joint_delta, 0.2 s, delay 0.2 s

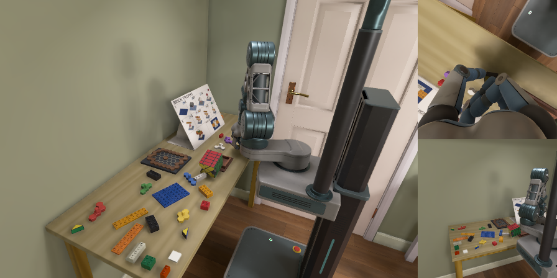R joints -23 87 12 148 -1 4 -136, 349 -196 48, 14 -24 -96, 31 93 -19, 16, tips 0 -18 157, -23 0 97, 0 17 157, 14 0 131. Torso joints 575. Base. Camera 29 945 701, 35 -81 -47, -91 -42 4

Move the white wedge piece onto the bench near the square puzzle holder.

R498493559497506443511485t500504498i499500501m500492497r503500498 B500500500
